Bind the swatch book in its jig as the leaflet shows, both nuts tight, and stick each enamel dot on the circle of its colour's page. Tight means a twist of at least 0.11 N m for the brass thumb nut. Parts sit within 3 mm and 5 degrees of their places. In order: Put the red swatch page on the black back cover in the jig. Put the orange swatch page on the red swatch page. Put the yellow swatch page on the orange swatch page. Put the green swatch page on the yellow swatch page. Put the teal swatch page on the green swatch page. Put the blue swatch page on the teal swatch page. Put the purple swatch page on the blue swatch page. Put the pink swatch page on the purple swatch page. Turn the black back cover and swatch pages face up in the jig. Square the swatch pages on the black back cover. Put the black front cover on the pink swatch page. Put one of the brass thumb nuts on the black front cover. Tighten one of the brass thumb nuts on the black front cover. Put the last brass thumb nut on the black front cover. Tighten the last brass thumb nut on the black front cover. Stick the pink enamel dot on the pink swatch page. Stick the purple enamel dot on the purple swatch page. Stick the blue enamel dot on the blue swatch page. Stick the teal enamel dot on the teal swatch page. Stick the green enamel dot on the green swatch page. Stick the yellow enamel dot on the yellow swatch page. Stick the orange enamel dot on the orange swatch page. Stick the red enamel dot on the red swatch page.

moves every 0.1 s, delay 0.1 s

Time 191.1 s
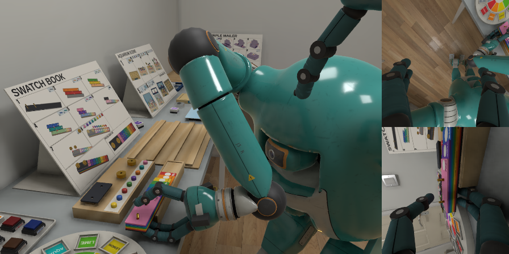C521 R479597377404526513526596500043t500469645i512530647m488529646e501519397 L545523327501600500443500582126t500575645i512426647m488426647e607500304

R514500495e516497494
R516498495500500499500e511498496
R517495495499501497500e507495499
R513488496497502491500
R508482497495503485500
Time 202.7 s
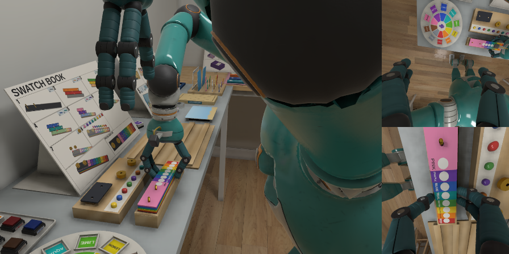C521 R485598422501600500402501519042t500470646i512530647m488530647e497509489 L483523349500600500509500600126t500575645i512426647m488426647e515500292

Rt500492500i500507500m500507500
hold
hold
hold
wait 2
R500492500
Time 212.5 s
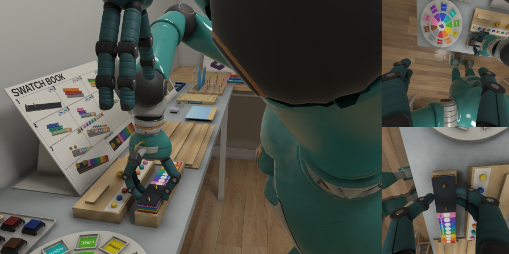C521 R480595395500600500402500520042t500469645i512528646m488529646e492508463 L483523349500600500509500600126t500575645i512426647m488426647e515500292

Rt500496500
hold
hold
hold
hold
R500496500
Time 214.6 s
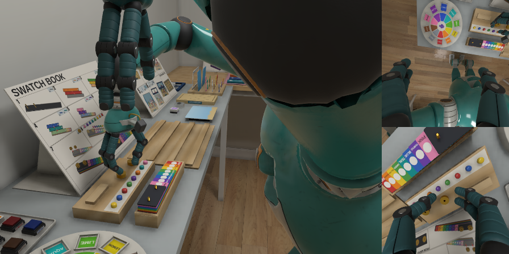C521 R461589417500600499433500426035t500474645i512526647m488526646e492517484 L483523349500600500509500600126t500575645i512426647m488426647e515500292

R489505513501452500500t500504499i500497499m500498500e498512507
R493505507500455500500t500495501i500502501m500503501e498511505
R497504503500473500500m500506502e499505502
R500501501500491500500t500494502
hold
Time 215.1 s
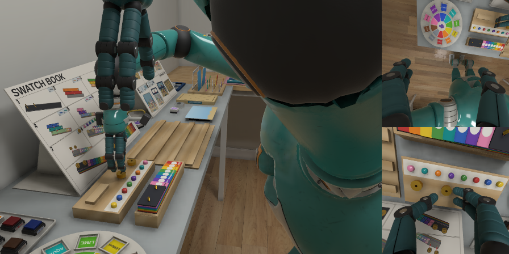C521 R456592424501600500506500400029t500476645i512523646m488523646e491523489 L483523349500600500509500600126t500575645i512426647m488426647e515500292

Ri500501500
R500501500
R500508500
R501514500
R501515500
R500512500
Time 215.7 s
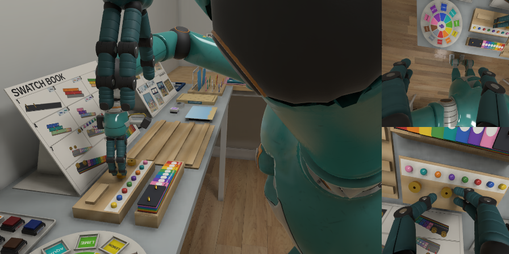C521 R456595424501600500506500400032t500475646i512524647m488524647e490524489 L483523349500600500509500600126t500575645i512426647m488426647e515500292

R500507500
hold
hold
Rt500505500i500496500m500496500
Rt500506500i500495500m500495500
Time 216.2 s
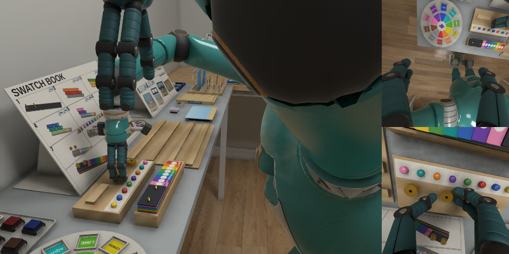C521 R456598424501600500506500400032t500475646i512524647m488524647e490526489 L483523349500600500509500600126t500575645i512426647m488426647e515500292

Rt500506500i500495500m500495500
Rt500505500i500495500m500495500
Rt500503499i500498499m500498499
Rt500509497i500493498m500493498
Rt500515494i500490496m500489496
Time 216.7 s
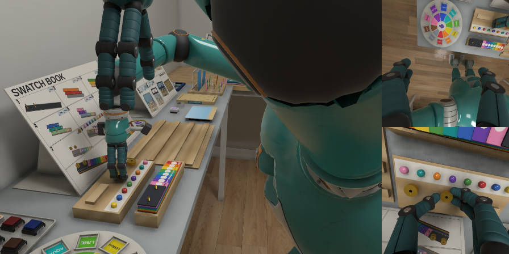C521 R456598424501600500506500400019t500482646i512518646m488518646e490526489 L483523349500600500509500600126t500575645i512426647m488426647e515500292

R500497500t500515494i500489497m500488496
R500493500i500490497m500488496
R500488500t500512495i500491497
R500485499t500510496m500489497
R500489499i500493497m500490497
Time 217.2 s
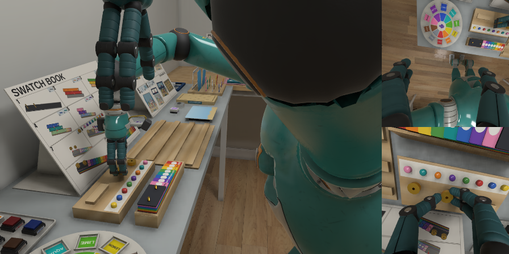C521 R456595424501600500506500400015t500484645i512516646m488517646e490525489 L483523349500600500509500600126t500575645i512426647m488426647e515500292

Rt500509497i500494498m500491497
Rt500508497
Rm500492497
Rt500508497i500495498
R502498498
R503496495t500507497i500495499m500493498
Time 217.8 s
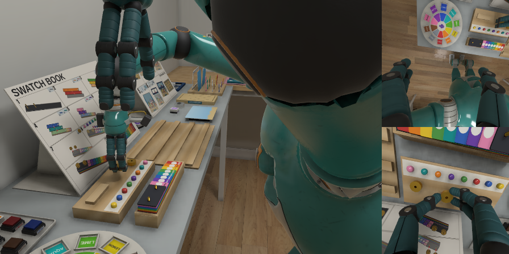C521 R456593424501600500506500400015t500484645i512516646m488517646e491524489 L483523349500600500509500600126t500575645i512426647m488426647e515500292

R506496490500500501500
R509497486500496501500t500508497
R511496482500478500500e498497491
R512495478500460500500e496499487
R514495476499452500500e495502487
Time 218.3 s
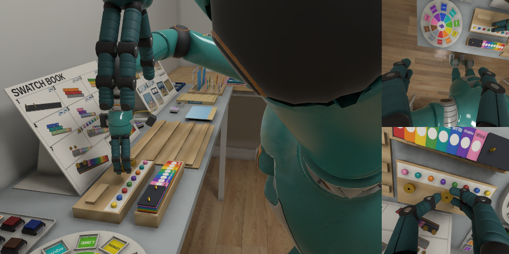C521 R460591417500600499520499402016t500484645i512516646m488517647e490522486 L483523349501600500509500600126t500575645i512426647m488426647e515500292

R515495475499450500500e495503486
R516495475499450500500t500507498e495503485
R515495475500451500500e494505482
R515494475500451500500e495503481
R515495475499450500500i500496498m500494498e495504480
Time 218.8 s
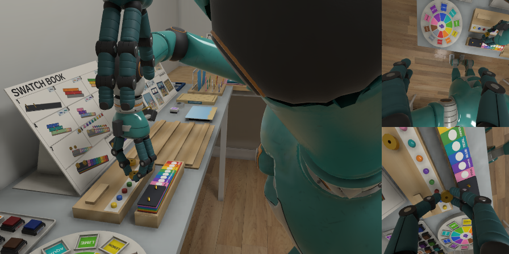C521 R469588404501600498591498459016t500483645i512516646m488517647e487524477 L483523349500600500509500600126t500575645i512426647m488426647e515500292

R514495475499449499500t500506497e495506479
R513497478500450499500t500505498i500497499m500495498e496505479
R511501482500450500500e496508481
R508505486500450500500t500508498i500495499m500493498e496511485
R505506491500450499500t500509497i500494498e497510489
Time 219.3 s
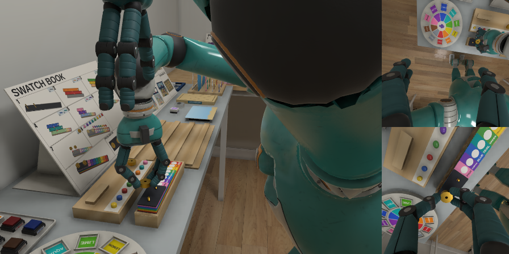C521 R476586392503600499586498551016t500483645i512516646m488517646e485527466 L483523348501600500509500600126t500575645i512426647m488426647e515500292

R503505495500453500500m500492498e498507492
R501506498500472500500t500508497i500495498
R501506499500490500500t500507498m500493498
R500505500t500506498i500496499m500494498
R500504500t500505498i500497499m500495498
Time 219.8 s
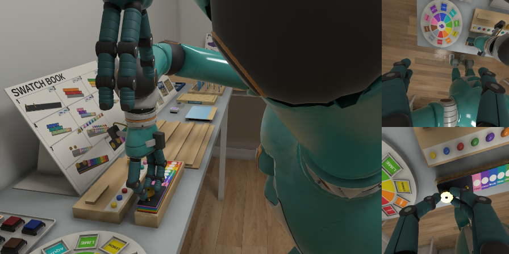C521 R478589389503600501538497592016t500484645i512516646m488517647e484531462 L483523349500600500509500600126t500575645i512426647m488426647e515500292

hold
Rt500504498i500498499
Rt500505498
Rt500506498i500497499
Rt500508497i500495498m500493498
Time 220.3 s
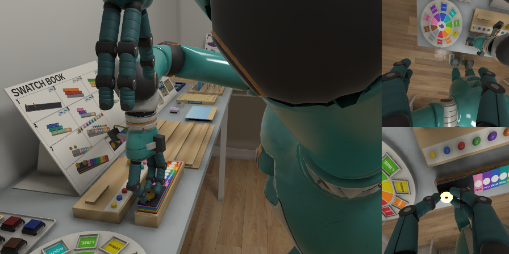C521 R478590389503600501538497592016t500483645i512516646m488517646e484532462 L483523349500600500509500600126t500575645i512426647m488426647e515500292

R500501501499500502500t500509497
R500503501498500503500i500494498
R501503500
R500502500
R500502501
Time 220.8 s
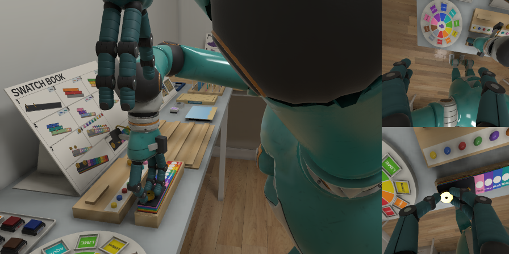C521 R478591389500600499538500592016t500483645i512515646m488517646e484532463 L483523349500600500509500600126t500575645i512426647m488426647e515500292

hold
Rt500508497i500496499
hold
Rt500507497i500497499m500494498
hold
R500501500m500495498
Rt500508497m500494498
Rt500509497i500496499m500493498
Rt500510497i500495499
hold
R500501501500504500500
R500500501500524500500t500509497
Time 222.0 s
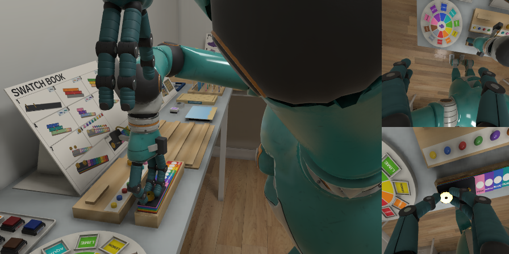C521 R478592389501600500538500592015t500483645i512515646m488517646e484532463 L483523349500600500509500600126t500575645i512426647m488426647e515500292

R499500501500545500500t500508497i500497499m500494498e502492500
R499500501500555500500t500507497i500498499
R500499501500558500500t500506498m500495499
R500500501500558500500e502492501
R500500501500557500500t500507498m500495498
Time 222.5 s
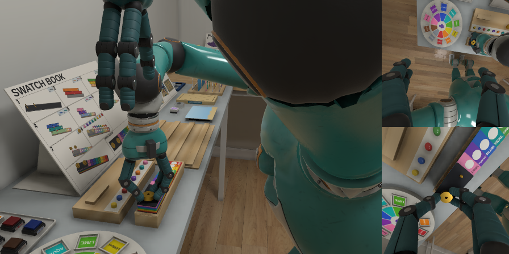C521 R478592389501600500593500537016t500483645i512515646m488517646e484529464 L483523349500600500509500600126t500575645i512426647m488426647e515500292

R500500501500556500500m500494498e503488498
R501500501500557500500t500506498
R501500500500557500500
R501500500500557500500e503490499
R501500500500558500500
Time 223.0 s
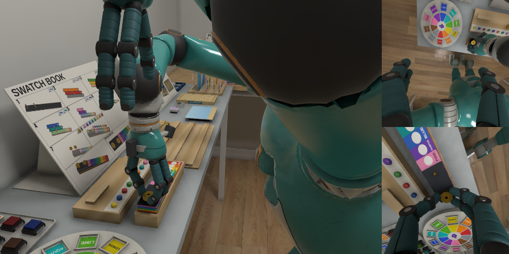C521 R478592390500600500583500444016t500483646i512516646m488517646e486524463 L483523349500600500509500600126t500575645i512426647m488426647e515500292

R501500500500557500500e504488498
R501500500500557500500
R501500499500557500500
R501500499500557500500e505487497
R500500499499558500500
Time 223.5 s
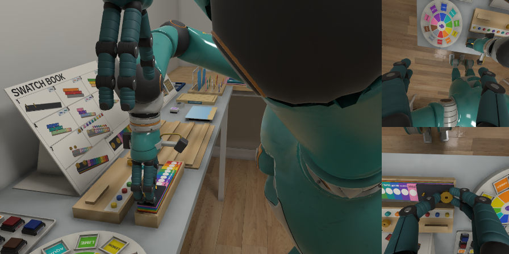C521 R479592390501600500479500402016t500483646i512515646m488517646e488518462 L483523349500600500509500600126t500575645i512426647m488426647e515500292

R500500499500556500500e506486496
R500500499500556500500
R500500499500557500500
R500500499500557500500e507486494
R500500499500557500500
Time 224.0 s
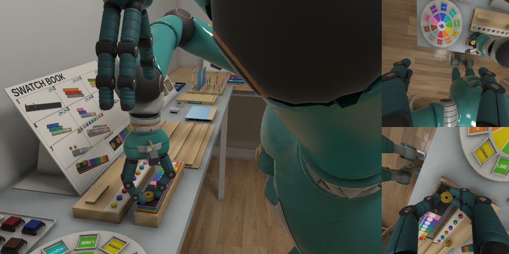C521 R479592389501600500403501474016t500483646i512516646m488517646e491511460 L483523349500600500509500600126t500575645i512426647m488426647e515500292

R500500499500557500500e509484492
R500500499500557500500
R500500499500557501500e511484490
R499500500500557501500
R499499500500553500500e511485490
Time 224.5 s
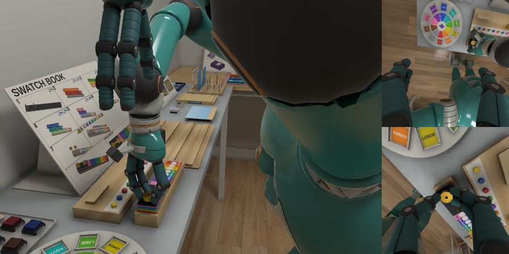C521 R479592389500600500432500574016t500483646i512516646m488517646e496503455 L483523349501600500509500600126t500575645i512426647m488426647e515500292

R499500500500533500500
R500500500
hold
R500500500500500500500
Rt500504499i500498500m500496499
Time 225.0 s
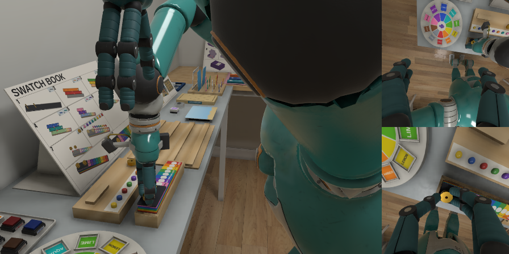C521 R478592389500600500477500597016t500483646i512516646m488517646e499499452 L483523349500600500509500600126t500575645i512426647m488426647e515500292

Rt500501500i500499500m500499500
Rt500499500i500501500m500501500
Rt500498500i500502500m500502500
Rt500497500i500504500m500503500
Rt500496500i500504500m500504500
Ri500502500m500502500
Ri500502500
R500500500500496500500
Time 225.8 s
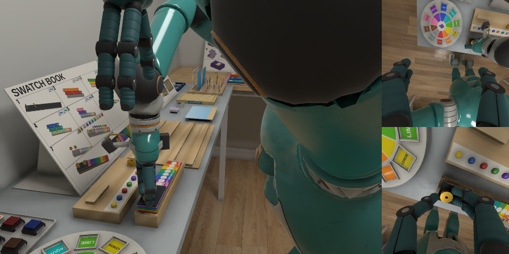C521 R479592389500600500477500597025t500478646i512520646m488522647e499499452 L483523349500600500509500600126t500575645i512426647m488426647e515500292

R500499500500476500500
R501498501500455500500e486519516
R501498501500445500500
R500499501500444500500
R501500500500444500500e491515508
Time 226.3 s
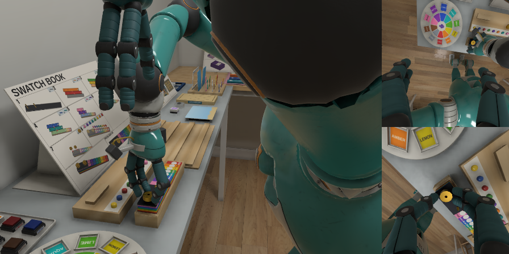C521 R479591389500600500421500561026t500478646i512521646m488521647e494505457 L483523349500600500509500600126t500575645i512426647m488426647e515500292

R501501501500443500500
R500500501501443500500e493514506
R500500501501444500500
R500500500500444499500e495512504
R500501501500444499500
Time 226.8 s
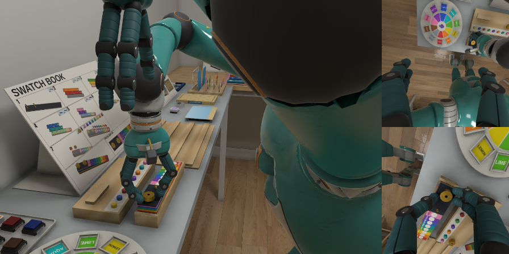C521 R479591389500600500405500469026t500478646i512521646m488521647e490514461 L483523349501600500509500600126t500575645i512426647m488426647e515500292

R500500501500444500500
R499500501500443500500e496510503
R499500501500444500500
R499500500500443500500
R499501500500444500500e497509501
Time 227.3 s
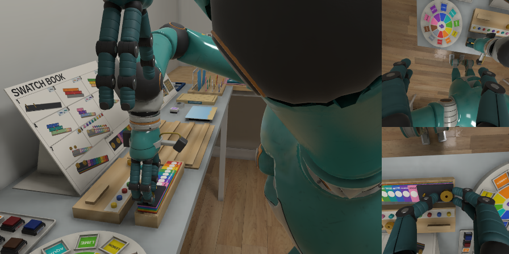C521 R479591390501600500493500400026t500478646i512521646m488521647e487520463 L483523349500600500509500600126t500575645i512426647m488426647e515500292

R499501500500443500500
R500500500500443501500
R500500500501444501500e497510499
R499500499501444500500
R499500499500444500500e498508501
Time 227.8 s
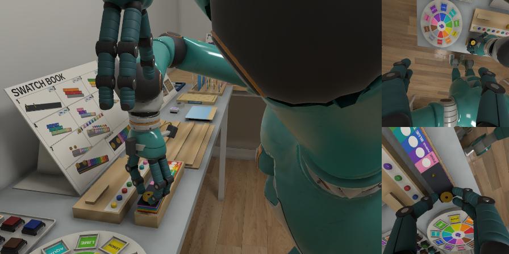C521 R478591390500600500585500447026t500478646i512521646m488521647e485526464 L483523349500600500509500600126t500575645i512426647m488426647e515500292

R500500500500443500500
R500500500500443500500e498508499
R500500499500444500500
R500500499500444500500e499505500
R500501499501444500500
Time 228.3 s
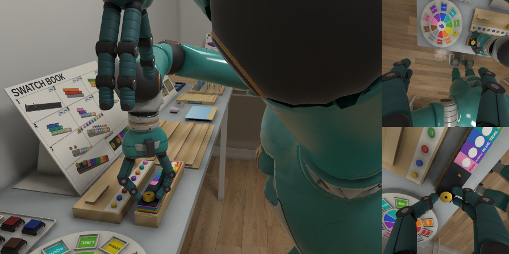C521 R478591389501600499587500549026t500478646i512521646m488521647e484531464 L483523349500600500509500600126t500575645i512426647m488426647e515500292

R500501499500447500500t500505500i500496500m500495500
R500501499500467500500t500506500
R500501500i500495500m500495500
Rt500503499i500499500m500498499
R500500500500500500500t500506497i500498499m500496498
